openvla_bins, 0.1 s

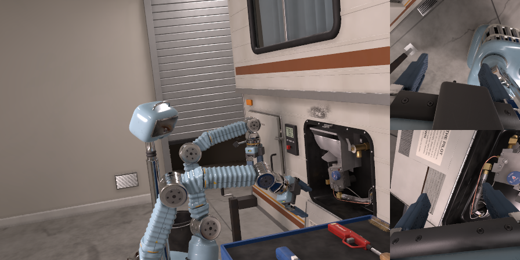R 412 268 1444, 77 50 40, 28 -83 49, 94. L 291 193 1837, 11 98 14, -55 18 -82, 94. Camera 1320, -11 -98 -14

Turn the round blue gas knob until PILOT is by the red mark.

138 119 141 156 134 120 255 128 128 128 128 128 128 255
